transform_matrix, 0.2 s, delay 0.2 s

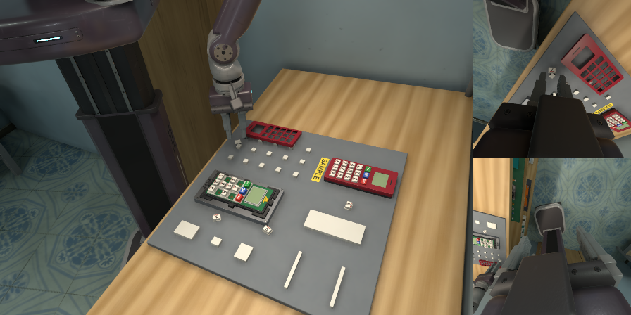R 340 -76 287, 0 0 -100, 0 -100 0, 94. L 51 359 58, 1 0 -100, -1 100 0, 25. Base. Camera 716 427 572, -74 -9 -67, -1 99 -12
right matrix: 1.000 0.000 -0.001 0.340 0.000 -1.000 -0.001 -0.076 -0.001 0.001 -1.000 0.287; gripper: 0.094
left matrix: -1.000 -0.012 0.008 0.051 -0.012 1.000 -0.004 0.359 -0.008 -0.004 -1.000 0.058; gripper: 0.025
base: 0.000 0.000 0.000

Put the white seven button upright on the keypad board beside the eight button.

right matrix: 1.000 0.000 -0.001 0.340 0.000 -1.000 0.000 -0.077 -0.001 0.000 -1.000 0.287
left matrix: -0.990 -0.143 0.000 0.043 -0.143 0.990 -0.008 0.359 0.001 -0.008 -1.000 0.058
